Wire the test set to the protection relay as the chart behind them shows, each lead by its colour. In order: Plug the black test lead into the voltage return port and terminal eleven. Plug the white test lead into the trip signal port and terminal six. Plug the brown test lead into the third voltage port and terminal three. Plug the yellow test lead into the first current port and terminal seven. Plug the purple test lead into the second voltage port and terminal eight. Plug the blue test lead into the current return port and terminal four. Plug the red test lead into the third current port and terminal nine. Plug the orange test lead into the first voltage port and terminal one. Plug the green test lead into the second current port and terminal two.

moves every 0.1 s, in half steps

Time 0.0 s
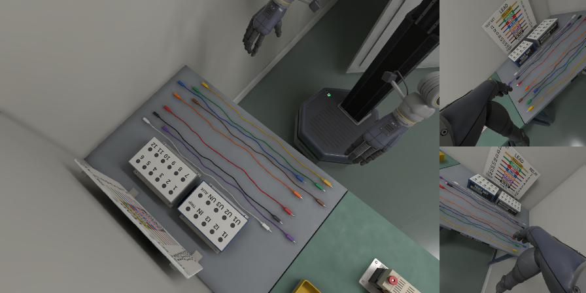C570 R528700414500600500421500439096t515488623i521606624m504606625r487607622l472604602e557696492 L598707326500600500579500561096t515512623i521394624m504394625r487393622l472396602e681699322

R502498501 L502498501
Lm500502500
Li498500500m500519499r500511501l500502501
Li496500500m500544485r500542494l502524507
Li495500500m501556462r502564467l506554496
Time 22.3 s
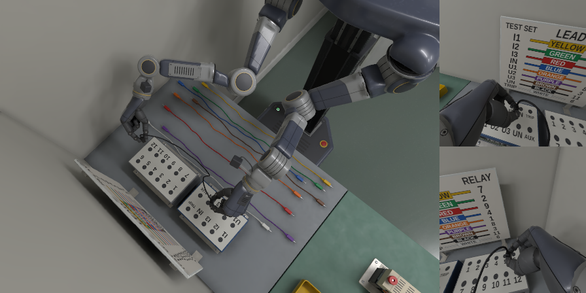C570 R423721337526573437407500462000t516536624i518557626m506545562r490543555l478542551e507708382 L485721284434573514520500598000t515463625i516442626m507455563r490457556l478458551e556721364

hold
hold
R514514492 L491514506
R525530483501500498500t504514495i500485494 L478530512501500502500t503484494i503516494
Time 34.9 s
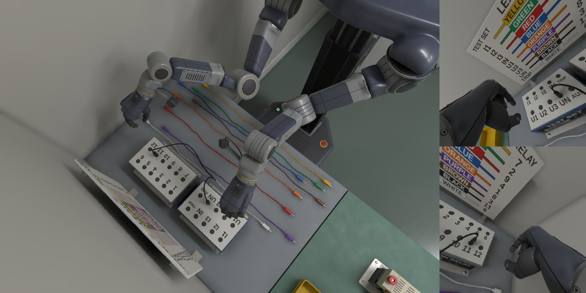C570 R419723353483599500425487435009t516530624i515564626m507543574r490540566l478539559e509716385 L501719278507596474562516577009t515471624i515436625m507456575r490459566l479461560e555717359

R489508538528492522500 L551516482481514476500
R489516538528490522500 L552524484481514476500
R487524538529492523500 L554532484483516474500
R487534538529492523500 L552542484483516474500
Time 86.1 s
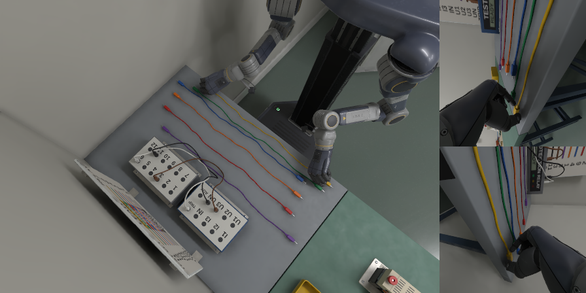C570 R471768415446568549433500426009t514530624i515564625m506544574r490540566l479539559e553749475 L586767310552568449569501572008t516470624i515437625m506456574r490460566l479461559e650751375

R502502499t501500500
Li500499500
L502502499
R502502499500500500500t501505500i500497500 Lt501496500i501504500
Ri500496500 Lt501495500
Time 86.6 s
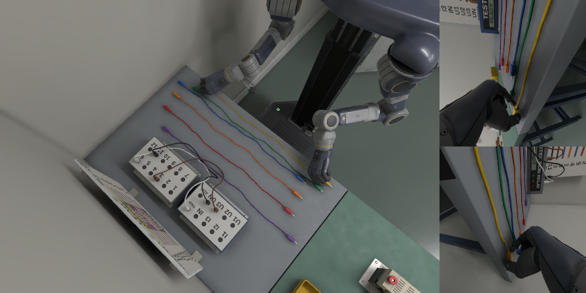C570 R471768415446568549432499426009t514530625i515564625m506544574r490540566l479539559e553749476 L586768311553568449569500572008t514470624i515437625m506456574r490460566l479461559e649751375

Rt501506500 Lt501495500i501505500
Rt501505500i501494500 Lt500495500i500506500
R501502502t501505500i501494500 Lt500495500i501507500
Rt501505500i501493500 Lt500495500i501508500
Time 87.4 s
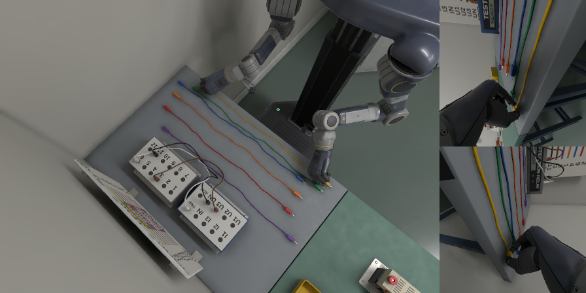C570 R471768415445568549433499426000t515538624i516559626m506544573r490540565l479539558e553749476 L585768310552568449570501572000t515463624i516442626m506456572r490460564l479461558e649751375

Rm500500497r500500497 Lt505466483i508536480m500500497r500500497
Rt505532484m500500497r500500497l501501498 Lm500500497r500500497l501499498
R502500501m500500497l501501498 L502500501m500500497r500500497l501499498
R504482499m500500497r500500497l501501498 L501482502m500500497r500500497l501499498
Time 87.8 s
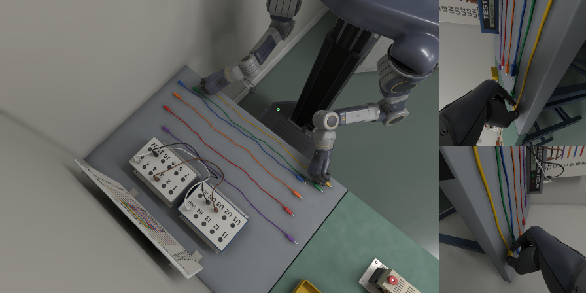C570 R471768415445568549433499426000t514539624i516559626m506544569r490540561l479540555e553749476 L585768310552568449569500572000t514462624i516442626m506456569r490460561l479460555e649752375

R505456495498500501500m500500497r500501497l500500498 L498456501501498502500
R505430488487500507500t505525489i505472487m500500497l500500498 L491432498496498509500t504473488i506529486m500500497r500499497l500500498
R506418482474502513500t504517494i503480492m500500497r500501497l500500498 L484418496494500516500t503481493i504522491m500500497l500500498
R506416474469502514500t504514495i503483493m500500497l500501498 L477416492492500519500t503484495i504519493r500499498
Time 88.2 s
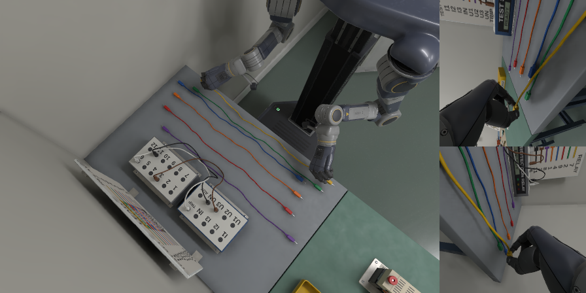C570 R472754412442570543433489427000t514538624i516559626m506544566r490541558l479540553e552751473 L583754310548570448569506572000t514463624i516442626m506456565r490459558l479459552e643754375

R506422467469502514500m500500497r500501498 L472420489493498520500t503484494i503519493m500500497r500499498l500499498
R502432460466502513500t503516494i503483494m500501498l500501499 L467430484498498523500m500499498
R500438454465502507500 L460438480500498525500
R501444448466504503500r499502499 L455442477503498526500i503518493r499498500
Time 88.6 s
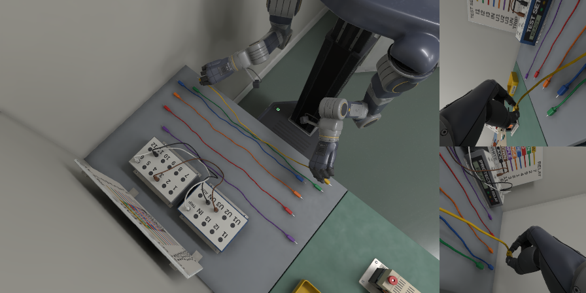C570 R472740404437573527433467433000t515538624i517559626m506545563r490541556l478541551e550754464 L576740307538576447566518573000t514464624i516442626m506455563r491459556l478459551e624757374

R500448444465506501500 L450448474505498528500
R496452439465506499500 L449452470505496528500
R496458437466506496500 L446456469508496529500e400480489
R493462436465506493500 L443462465512496530500
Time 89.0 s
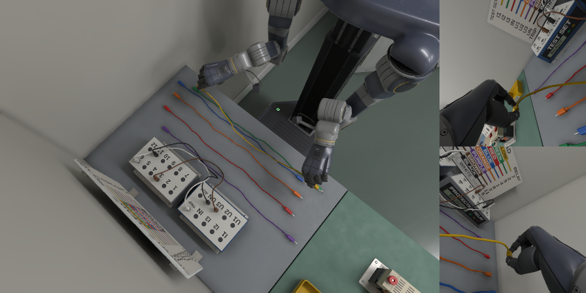C570 R471728388439579508430450449000t515538624i517559626m506545563r490543556l478542551e545757446 L562728299520585452558529576000t514464624i516442626m506455563r490457556l478458551e601755371

R493466434466506490500 L441466464514496529500
R490470430468508488500 L438468460516496529500
R489474426467508486500 L435472457516498529500t504482494
R488476423469506483500 L432476454518498528500t504481493i503520492
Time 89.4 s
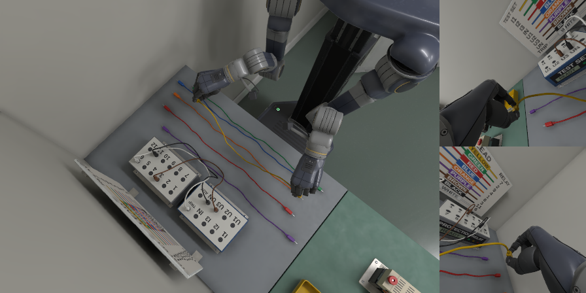C570 R469723374445583492423446464000t515538624i517559626m506545563r490543556l478542551e540755426 L549722292504592462550531581000t514464624i516442626m506455563r490457556l478458551e582746365

R486478421472504480500t503517493i502481492e489472412 L430480452520496528500t504477491i504523490
R483482420474502478500t504516494i502483493 L429482450522498527500t504474489i505526488
R481486420473502476500t504517494i503481493 L429486448522500527500t505471487i506529486
R478490423473502474500i503482493 L429490448522498527500t506468485i506532483
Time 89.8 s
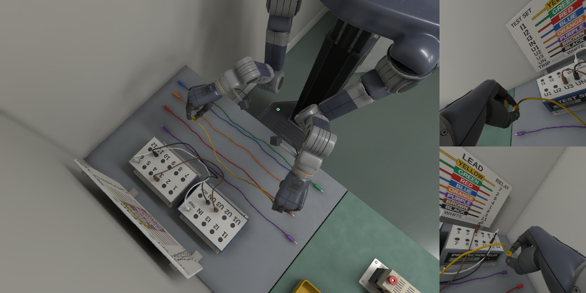C570 R465718353461588473413455479000t516537624i517559626m506545563r490543556l478542551e538748408 L530718280482596479542526587000t515463624i517443626m506455563r490457556l478458551e569735358

R476492426474500474500t503522491i503479491 L431494448524498527500t507465482i507535480e461448469
R477496427475500476500t503525490i503475489 L432498447524500527500i507534481e467448467
R475498430475500476500t504528487i506473487 L435500449524500529500e474450463
R475500434474498474500t504531485i506470484 L439504450524500529500
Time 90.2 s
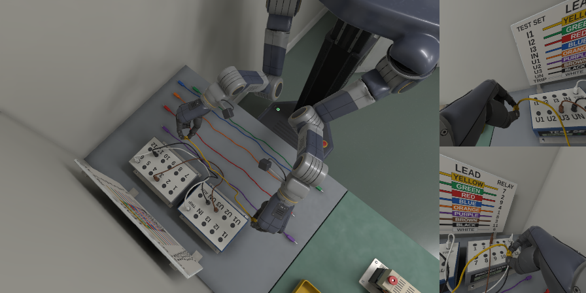C570 R460718335479588457405471487000t516538624i517559626m506545563r490543556l478542551e534740396 L514717268463593498537517591000t515463624i516443626m506455563r490457556l478458551e561723350

R474504441474500474500t505533483i506467482 L442506451524500527500
R475506444475500476500 L447508454524500527500
R475508451475500476500 L453510456523500525500
R476508463477500477500 L463512462521498524500
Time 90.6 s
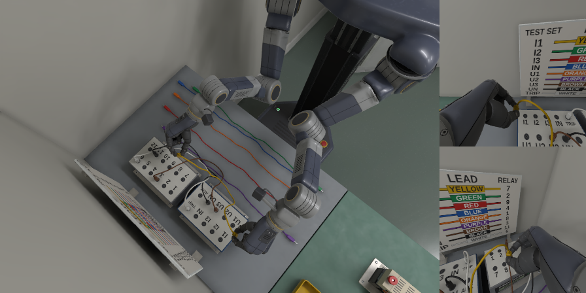C570 R455719321496581441401488490000t516538624i516558625m506545563r490543556l478542551e530734389 L501718258446583515535507593000t515463624i516443626m506455563r490457556l478458551e560714341

R480508472480500480500 L473512470518498520500
R485506481486500487500t504530485i506470484 L479512476514500515500
R489504488492500492500t503523490i504477490m500500499l500501499 L485508483509500510500
R495504495t502515494i503484494 L494506493t506473488i506529486r500500499
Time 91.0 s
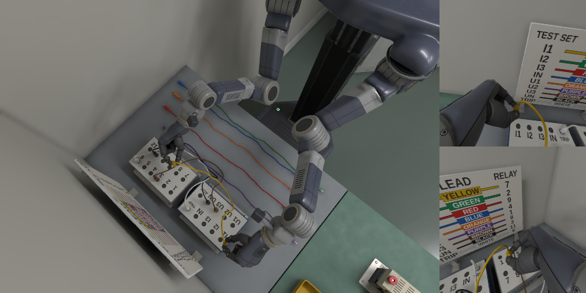C570 R452721316506574433400499491000t516538624i517559626m506545563r490543556l478542551e528731387 L495721252436573524535500594000t515463624i516443626m506455563r490457556l478458551e561709335

L500500500t505480492i504521491m500500499l500499499
Lt504483494i503518493l500499500
Rl500499500
R502498501
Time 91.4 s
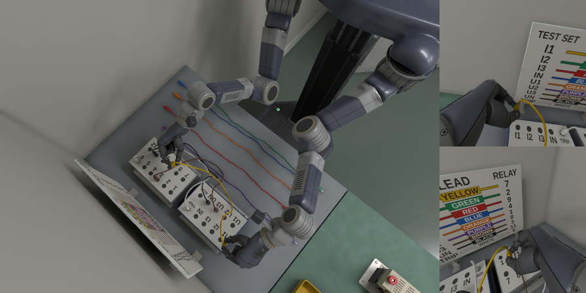C570 R451721315506573432400499491000t515537624i517558626m506545562r490543555l478542550e528731387 L495721252436573523534500594000t516464625i516443626m506455562r490457556l478458550e561709335

hold
hold
hold
hold
R507512488499500498500 L492514510t502483494i503517494m500500501
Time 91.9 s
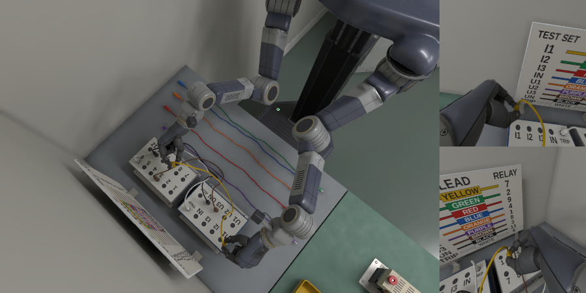C570 R451721315506573432400499491000t515537624i517558626m506545562r490543555l477542550e528731387 L494721252436573523534500594000t516464625i516443626m506455562r490457556l478458550e561710335

R514528476t503515495i502485495m500500501 L484530517500498500500
R514542474i502486495 L482544517t502484494i503516494
R511548479498500501500t502514496i501486495 L485550514t502485495
R507550488 L490550511i502516494
